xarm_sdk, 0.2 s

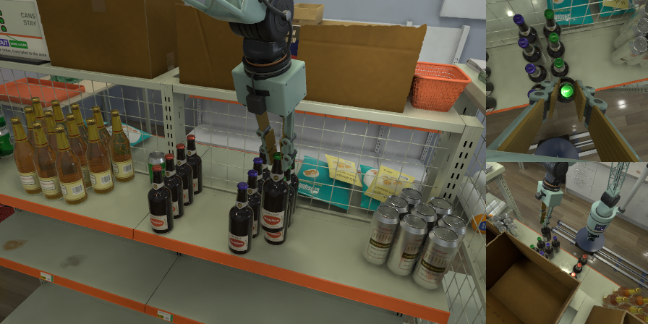R 521 -562 1292, 22 -25 -94, -76 -65 0, 29. Base. Camera -146 -315 1668, 85 -20 -49, -21 -98 4
arm.set_servo_cartesian([520.7, -562.1, 1291.9, -179.9, -19.3, -49.7])
arm.set_gripper_position(138)
base.move(0.0, 0.0, 0.0)

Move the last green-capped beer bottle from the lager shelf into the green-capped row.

arm.set_servo_cartesian([520.2, -560.3, 1240.5, -180.1, -18.6, -51.6])
arm.set_gripper_position(0)
base.move(0.1, 0.1, 0.0)
